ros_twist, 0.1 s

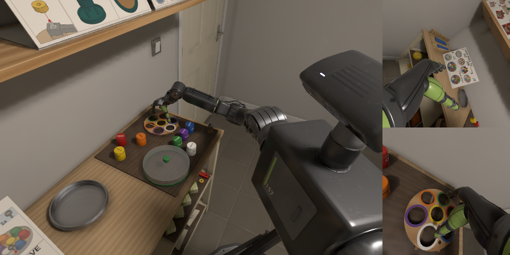R 329 -713 68, 1 -1 -100, 65 -76 1, 96, tips 15 -12 123, 23 106 124, 6 106 125, -10 40 66, -21 39 60. L 392 305 300, 45 -89 -10, -84 -45 30, 96, tips 15 12 123, 21 -106 124, 4 -106 125, -13 -107 122, -28 -104 102. Base. Camera 404 241 795, -19 -74 -64, -98 21 4

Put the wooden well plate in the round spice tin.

right_twist: {linear: {x: 0.005, y: 0.010, z: -0.104}, angular: {x: 0.00, y: 0.00, z: 0.00}}
right_gripper: {position: 0.096}
right_thumb: {thumb_x: 0.000, thumb_y: 0.000, thumb_z: 0.000}
right_index: {index_x: 0.000, index_y: 0.000, index_z: 0.000}
right_middle: {middle_x: 0.000, middle_y: 0.000, middle_z: 0.000}
right_ring: {ring_x: 0.000, ring_y: 0.000, ring_z: 0.000}
right_little: {little_x: 0.000, little_y: 0.000, little_z: 0.000}
left_twist: {linear: {x: 0.000, y: 0.000, z: 0.000}, angular: {x: 0.00, y: 0.00, z: 0.00}}
left_gripper: {position: 0.096}
left_thumb: {thumb_x: 0.000, thumb_y: 0.000, thumb_z: 0.000}
left_index: {index_x: 0.000, index_y: 0.000, index_z: 0.000}
left_middle: {middle_x: 0.000, middle_y: 0.000, middle_z: 0.000}
left_ring: {ring_x: 0.000, ring_y: 0.000, ring_z: 0.000}
left_little: {little_x: 0.000, little_y: 0.000, little_z: 0.000}
cmd_vel: {linear: {x: 0.000, y: 0.000}, angular: {z: 0.00}}
